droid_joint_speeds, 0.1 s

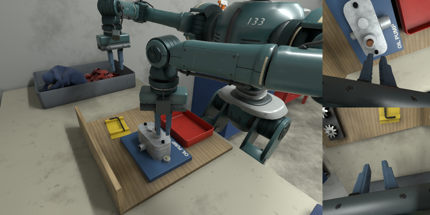R joints 106 60 -96 107 -80 96 -43, 432 -282 200, -1 0 -100, 100 1 -1, 24. L joints 94 27 -94 99 -87 88 -53, 448 74 128, 0 0 -100, -82 57 0, 14. Torso joints 355. Base. Camera 667 398 432, -47 -72 -51, -84 54 1

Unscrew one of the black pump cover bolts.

[0.00, 0.00, 0.00, 0.00, 0.00, 0.00, 0.01, 0.79, -0.15, 0.00, -0.08, -0.02, -0.15, -0.13, 0.00, 0.87, 0.000, 0.000, 0.000, 0.00]
